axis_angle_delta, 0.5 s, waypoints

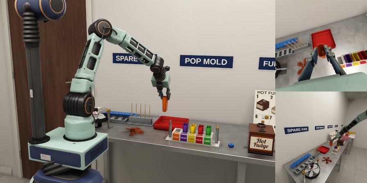R 601 -237 248, 67 1 -74, 1 -100 0, 27. Base. Camera -984 -654 615, 92 34 -20, 35 -94 0

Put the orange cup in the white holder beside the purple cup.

position: -4.2 -8.7 -4.8; rotation: -0.43 0.20 -0.88 0.8; gripper: 2.4
base: 0.0 0.0 0.0
